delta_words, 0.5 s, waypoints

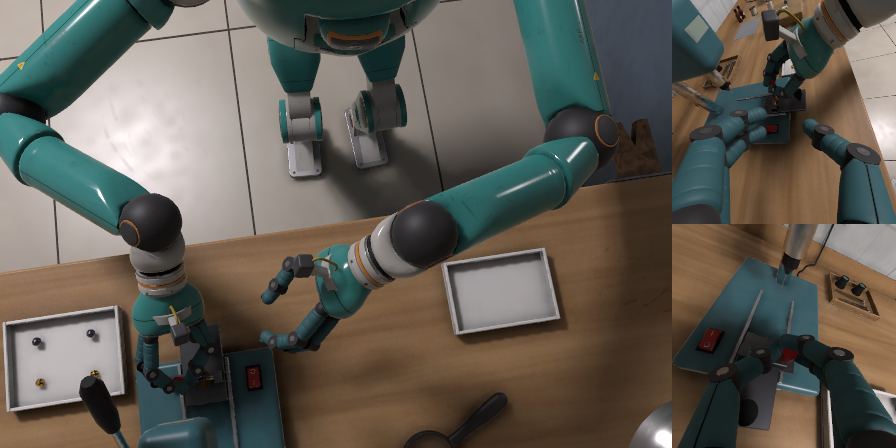R -193 873 -42, 7 58 -81, -88 -34 -32, 3, tips 0 -10 144, 12 3 143, -12 18 147. L -64 802 41, -74 57 -35, -17 35 92, 40, tips 0 29 145, 12 -27 147, -12 -28 147. Camera 960, 2 98 20, 100 -2 0

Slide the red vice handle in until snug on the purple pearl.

R left 4 up 4 away 3 tipaway 0 open 3t500498500i500501499m500502500 L right 1 close 1t500500500i500500500m500500500
